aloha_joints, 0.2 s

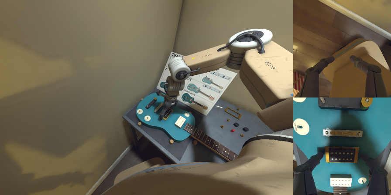R joints 99 34 -117 108 -66 -2 -137, 367 -261 824, 1 -1 -100, 49 -87 2, 100, tips 0 -58 146, 0 59 147. L joints 16 28 -120 53 1 -21 -97, 50 331 430, 0 0 -100, 84 -54 0, 40, tips 0 28 146, 0 -28 147. Torso joints 477. Base. Head -20 49. Camera 95 -27 1343, 62 -23 -75, -34 -94 0
[0.286, 0.489, -2.095, 0.923, 0.010, -0.375, -1.689, 0.32, 0.000, 0.028, 0.146, 0.000, -0.028, 0.147, 1.735, 0.593, -2.050, 1.883, -1.159, -0.031, -2.397, 0.79, 0.000, -0.058, 0.146, 0.000, 0.059, 0.147, 0.477, 0.000, 0.000, 0.000, -0.351, 0.849]

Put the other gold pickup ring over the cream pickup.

[0.286, 0.489, -2.095, 0.923, 0.010, -0.374, -1.689, 0.32, 0.000, 0.028, 0.146, 0.000, -0.028, 0.146, 1.756, 0.600, -2.042, 1.900, -1.174, -0.016, -2.388, 0.80, 0.000, -0.059, 0.146, 0.000, 0.059, 0.147, 0.477, 0.000, 0.000, 0.000, -0.351, 0.849]
